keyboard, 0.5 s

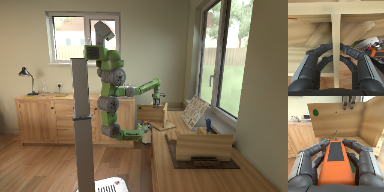R 22 578 1449, 23 4 97, 97 0 -23, 30, tips 19 -23 145, 18 23 145, -18 26 146, -18 -25 146. L 135 455 1638, 2 100 1, -26 2 -97, 7, tips 19 12 145, 18 -11 146, -18 -10 145, -18 14 145. Base. Camera 1362, 0 20 98, 100 -1 0

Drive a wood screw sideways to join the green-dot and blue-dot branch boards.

R> d1 w2 x15 L> a1 r14 x7
